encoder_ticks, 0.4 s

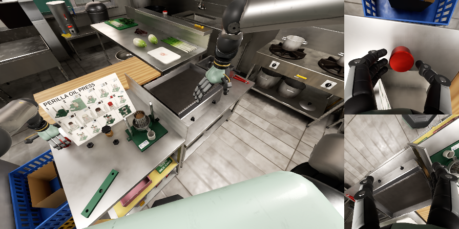R joints -41 138 42 107 -69 29 56, 514 -301 332, 0 0 -100, 0 100 0, 126, tips 0 -75 145, 23 74 147, 0 74 147, -23 74 147. L joints 80 33 -130 25 -56 33 -52, 629 543 44, 2 2 -100, 86 51 3, 63, tips 0 41 145, 23 -40 147, 0 -40 146, -23 -40 146. Torso joints 856. Base. Camera 131 -17 727, 61 -15 -78, -24 -97 0
1577,3617,2524,3270,1266,2376,2684,126,0,-75,145,23,74,147,0,74,147,-23,74,147,2956,2425,571,2337,1405,2428,1451,63,0,41,145,23,-40,147,0,-40,146,-23,-40,146,856,0,0,2048

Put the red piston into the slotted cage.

1576,3617,2524,3270,1266,2376,2684,126,0,-75,145,23,74,147,0,74,147,-23,74,147,2947,2414,556,2317,1415,2446,1456,38,0,37,145,23,-36,147,0,-34,146,-23,-35,147,856,0,0,2048
